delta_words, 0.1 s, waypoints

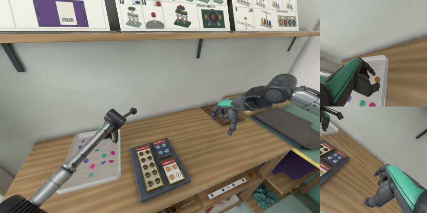R 241 321 372, 1 100 0, -36 0 93, 49, tips 15 3 125, 15 91 125, 6 43 74, -10 40 66, -22 39 60. L -236 493 449, 0 100 0, 78 0 -63, 12, tips 15 -28 124, 15 -66 125, 6 -43 74, -10 -41 66, -21 -39 60. Base. Head -6 26. Camera 521, 1 54 84, 100 -1 0

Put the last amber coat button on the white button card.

R near 1 tipaway 0 open 1t500500500i500500500m500500499r500500499l500501499 L down 10 tipaway 0t500500500i500501500m500500499l499500499 B500500500 E499501
